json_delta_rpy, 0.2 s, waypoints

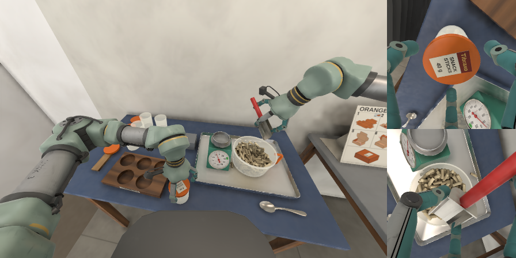R 534 -274 1046, 36 30 -88, 55 -83 -6, 88, tips 0 -11 147, 67 41 145, -54 42 145. L 354 55 885, -1 0 -100, 64 77 0, 97, tips 0 57 147, 49 -28 147, -49 -28 147. Base. Head 0 40. Camera 111 -2 1369, 76 0 -65, 0 -100 0

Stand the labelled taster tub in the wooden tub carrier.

{"right": {"position": {"x": 0.2, "y": 0.2, "z": 0.2}, "rotation": {"roll": -0.1, "pitch": 0.0, "yaw": 0.0}, "grip": 0.52, "thumb": {"thumb_x": 0.0, "thumb_y": 22.3, "thumb_z": -13.7}, "index": {"index_x": -0.7, "index_y": -10.0, "index_z": 1.6}, "middle": {"middle_x": 5.3, "middle_y": -21.0, "middle_z": 1.7}}, "left": {"position": {"x": 0.3, "y": 0.3, "z": -9.1}, "rotation": {"roll": 0.0, "pitch": -0.1, "yaw": 0.0}, "thumb": {"thumb_x": 0.0, "thumb_y": 0.1, "thumb_z": 0.0}, "index": {"index_x": 0.6, "index_y": -0.5, "index_z": -0.1}, "middle": {"middle_x": -0.4, "middle_y": 0.5, "middle_z": 0.0}}, "base": {"forward": 0.1, "left": 0.1, "turn_left": 0.0}, "head": {"pan": 0.1, "tilt": 0.0}}
